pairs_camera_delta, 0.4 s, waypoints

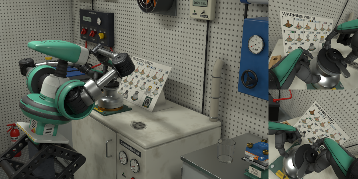R -146 -66 2260, 1 96 28, 70 -21 68, 55, tips 15 11 124, 23 81 125, 6 81 125, -10 41 61, -21 39 55. L -190 -26 2332, 39 84 -37, -82 14 -55, 44, tips 15 -6 124, 15 -87 125, 7 -43 74, -10 -40 66, -21 -39 60. Base. Camera 1595, 0 -96 -29

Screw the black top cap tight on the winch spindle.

R: position x=-1 y=+1 z=+1 rotation rx=-0.1 ry=-52.2 rz=-15.4 grip=-1 thumb thumb_x=+1 thumb_y=+1 thumb_z=+0 index index_x=+0 index_y=+0 index_z=+0 middle middle_x=+0 middle_y=+0 middle_z=+0 ring ring_x=+0 ring_y=+0 ring_z=+4 little little_x=+0 little_y=-1 little_z=+4 | L: position x=+0 y=+0 z=+0 thumb thumb_x=+0 thumb_y=+0 thumb_z=+0 index index_x=+0 index_y=+0 index_z=+0 middle middle_x=+0 middle_y=+0 middle_z=+0 ring ring_x=+0 ring_y=+0 ring_z=+0 little little_x=+1 little_y=+0 little_z=+0 | base forward=+0 left=+0 turn_left=+0.0
